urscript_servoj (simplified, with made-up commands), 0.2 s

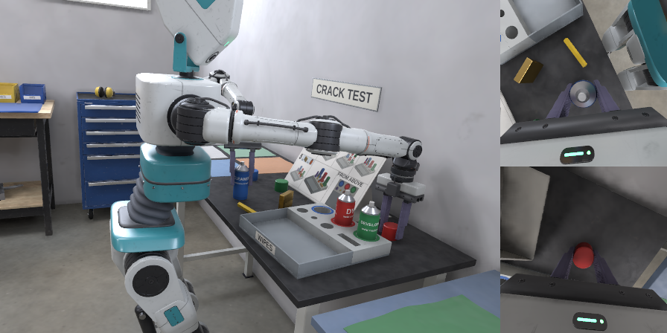R joints 88 21 -102 30 -80 82 -8, 643 -307 19, 0 0 -100, 29 -96 0, 45. L joints 103 41 -108 134 -85 59 -13, 287 59 68, -7 -30 -95, -97 22 0, 51. Torso joints 358. Base. Camera -148 -1114 489, 35 89 -28, 94 -35 8
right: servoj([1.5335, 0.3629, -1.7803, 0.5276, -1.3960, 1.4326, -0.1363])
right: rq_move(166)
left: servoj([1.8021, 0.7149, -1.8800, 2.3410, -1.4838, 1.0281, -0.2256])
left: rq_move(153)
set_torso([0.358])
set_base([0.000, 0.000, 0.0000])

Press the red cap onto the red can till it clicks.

right: servoj([1.5337, 0.3641, -1.7804, 0.5300, -1.3961, 1.4319, -0.1352])
right: rq_move(177)
left: servoj([1.8525, 0.7296, -1.8195, 2.3415, -1.3867, 1.0761, -0.2462])
left: rq_move(164)
set_base([0.000, 0.000, 0.0001])
